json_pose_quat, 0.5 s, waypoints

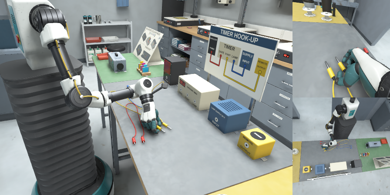R 315 -549 -4, 29 -34 -90, -77 -64 -1, 19, tips 17 23 106, 17 71 107, 6 43 74, -10 40 66, -22 39 59. Base. Camera -202 -1123 567, 54 71 -46, 80 -60 1
{"arm": {"position": [0.315, -0.549, -0.004], "rotation": [0.093, 0.882, -0.412, 0.208], "gripper": 0.019, "thumb": [0.017, 0.023, 0.106], "index": [0.017, 0.071, 0.107], "middle": [0.006, 0.043, 0.074], "ring": [-0.010, 0.040, 0.066], "little": [-0.022, 0.039, 0.059]}, "base": [0.000, 0.000, 0.000]}

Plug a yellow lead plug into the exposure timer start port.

{"arm": {"position": [0.314, -0.549, -0.005], "gripper": 0.010, "thumb": [0.017, 0.026, 0.107], "index": [0.018, 0.062, 0.108], "middle": [0.006, 0.044, 0.075], "ring": [-0.010, 0.041, 0.066], "little": [-0.021, 0.039, 0.059]}}
